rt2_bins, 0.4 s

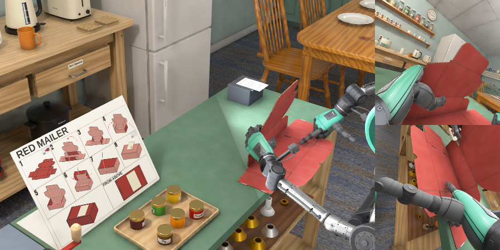R 376 -157 802, 8 -9 -99, 60 80 -2, 74, tips 122 1 32, 26 149 90, 8 31 80, -9 30 78, -19 32 73. L 481 111 929, 25 -94 -23, -86 -10 -50, 36, tips 15 -21 124, 21 -72 125, 4 -72 125, -13 -73 122, -28 -75 109. Base. Camera -159 1433 1805, 51 -70 -50, -80 -60 1

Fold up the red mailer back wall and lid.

0 128 128 128 128 128 128 65 128 128 128 129 128 128 126 128 127 128 128 128 128 128 128 119 125 113 145 133 143 161 128 128 128 128 128 128 128 128 128 128 128 128 128 128 128 128 128 128
